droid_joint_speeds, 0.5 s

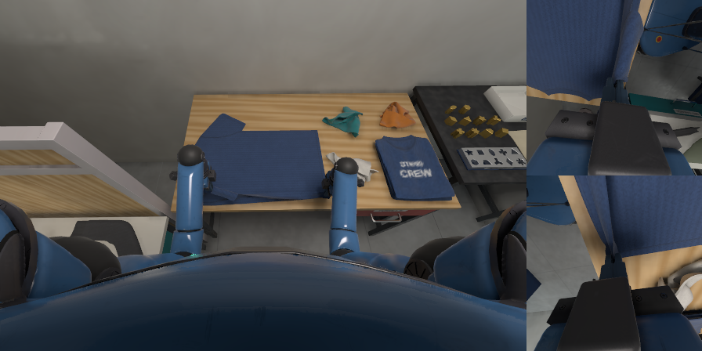R joints 11 1 95 0 -96 -102, 434 -283 854, 0 0 -100, 100 2 0, 4. L joints 1 0 112 0 -112 -89, 424 219 940, 0 0 -100, -100 -2 0, 5. Torso joints 781. Base. Head 0 63. Camera 94 0 1687, 46 0 -89, 0 -100 0

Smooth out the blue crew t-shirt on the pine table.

[-0.03, 0.11, -0.15, 0.00, 0.04, 0.03, 1.00, 0.00, 0.35, -0.50, 0.00, 0.15, 0.00, 0.93, 0.000, 0.000, 0.000, 0.000, 0.00, 0.00]
